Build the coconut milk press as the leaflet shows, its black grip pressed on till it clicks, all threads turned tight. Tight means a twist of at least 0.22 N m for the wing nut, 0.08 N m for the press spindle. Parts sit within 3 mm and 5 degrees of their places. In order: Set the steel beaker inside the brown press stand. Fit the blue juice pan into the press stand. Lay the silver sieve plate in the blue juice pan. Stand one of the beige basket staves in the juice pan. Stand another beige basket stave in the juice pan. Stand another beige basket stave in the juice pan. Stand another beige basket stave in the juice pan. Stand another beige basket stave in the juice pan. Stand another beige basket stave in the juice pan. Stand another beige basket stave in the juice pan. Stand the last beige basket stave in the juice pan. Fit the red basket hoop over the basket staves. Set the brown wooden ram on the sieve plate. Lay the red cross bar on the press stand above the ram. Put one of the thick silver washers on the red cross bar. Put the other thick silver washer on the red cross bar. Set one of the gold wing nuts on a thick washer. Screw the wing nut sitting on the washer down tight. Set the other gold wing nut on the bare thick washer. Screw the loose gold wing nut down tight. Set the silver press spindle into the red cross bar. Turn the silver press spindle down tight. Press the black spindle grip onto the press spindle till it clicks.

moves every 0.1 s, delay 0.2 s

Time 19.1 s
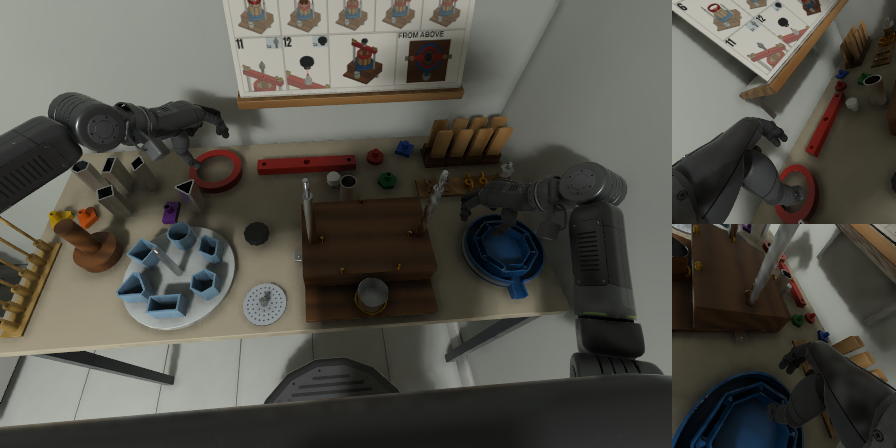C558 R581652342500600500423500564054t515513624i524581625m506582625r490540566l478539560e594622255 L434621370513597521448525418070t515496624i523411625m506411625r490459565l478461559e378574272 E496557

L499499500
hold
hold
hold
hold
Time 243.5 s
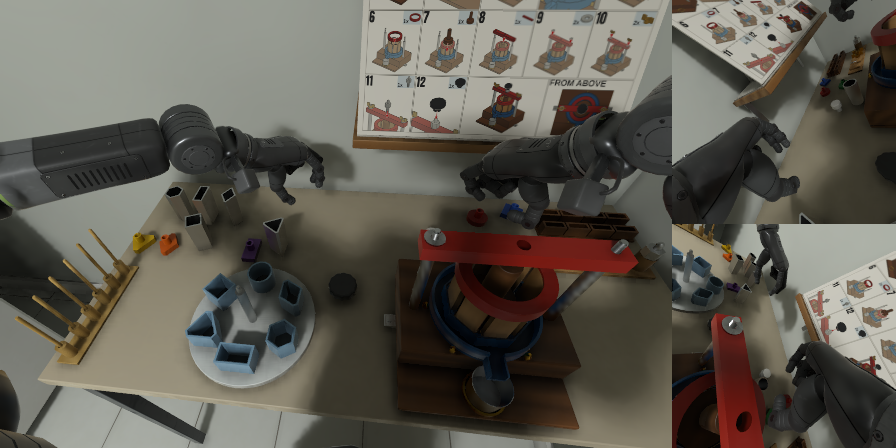C547 R559587331510599510438499578023t517521606i517573608m506544574r490541566l478539560e610586261 L483602361521597516424526441045t515483625i523423626m506424625r490459566l479461560e387554300 E518543

R548529515497515505500
R547531514498515505500
R546533513498515506500
R544534512498515506500
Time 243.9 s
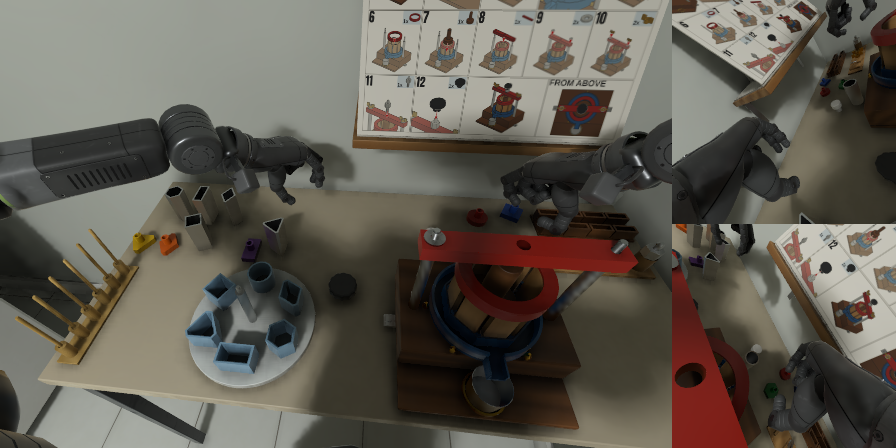C547 R577598337504600502456500590023t517521606i517573608m506544574r490541566l478539560e614590255 L483602361521597516424526441045t515483625i523423626m506424625r490459566l479461560e387554300 E518543

R544534512498515506500
R542535513499515505500
R542536513499514505500
R540538512500514505500
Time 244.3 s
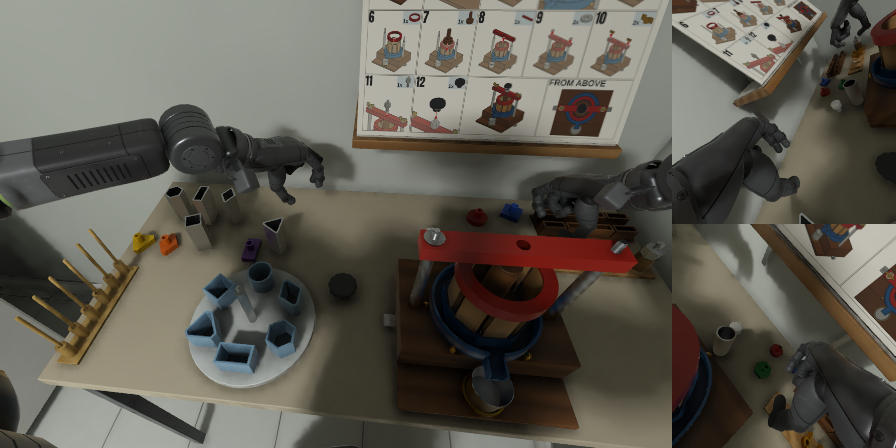C547 R595612343496600499475500597023t517521606i517573608m506544574r490541566l478539560e615593250 L483602361520597516424526441045t515483625i523423626m506424625r490459566l479461560e387554300 E518543

R540538512500515505500
R536536510500514505500
R531531509501512504500
R524524507501509503500
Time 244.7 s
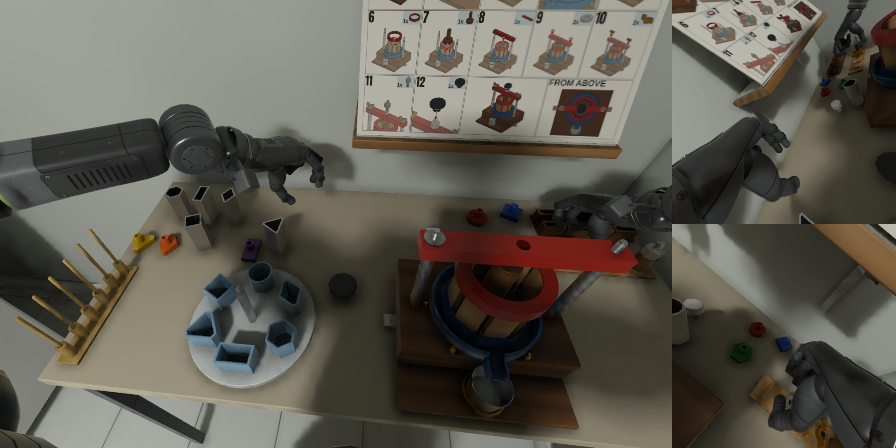C547 R611627348488599499495500600023t517521606i517573608m506544574r490541566l478539560e613596249 L483602361520597516424526441045t515483625i523423626m506424625r490459566l479461560e387554300 E518543

R517516504501507502500
R510508502
R504503500
hold
